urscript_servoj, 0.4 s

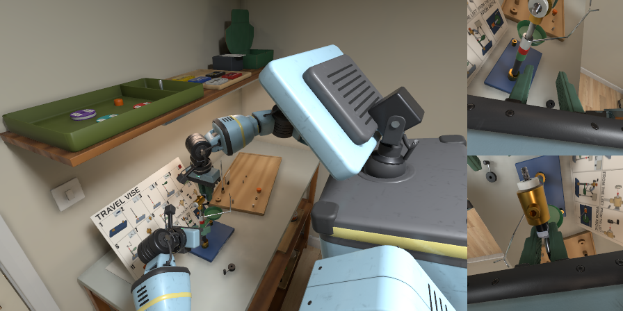R joints 120 10 -110 69 -71 84 -36, 545 -62 223, 0 -7 -100, 100 2 -1, 13. L joints 59 30 -42 93 -84 68 -35, 497 43 177, 1 -87 -49, -96 -14 23, 36. Torso joints 494. Base. Camera 86 508 782, 45 -75 -48, -87 -49 -4
servoj([2.0900, 0.1686, -1.9219, 1.2052, -1.2306, 1.4628, -0.6309]) # right
rq_move(225) # right
servoj([1.0299, 0.5155, -0.7335, 1.6312, -1.4644, 1.1848, -0.6028]) # left
rq_move(173) # left
set_torso([0.494])
set_base([0.000, 0.000, 0.0000])

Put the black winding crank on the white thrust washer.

servoj([2.0909, 0.1690, -1.9214, 1.2061, -1.2303, 1.4629, -0.6304]) # right
rq_move(255) # right
servoj([1.1748, 0.4814, -0.9871, 1.7662, -1.8019, 1.3809, -0.2336]) # left
